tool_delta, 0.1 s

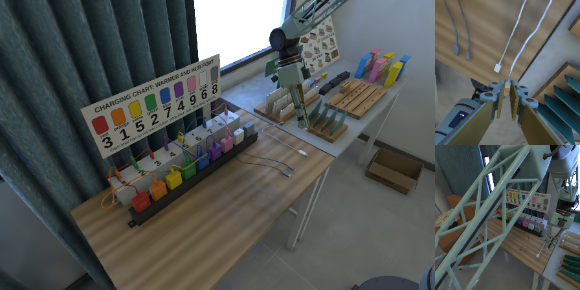R 344 626 842, 29 87 -40, 49 23 84, 11. Camera 744, -1 66 75, 100 2 0

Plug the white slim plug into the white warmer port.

R501502467501511484489
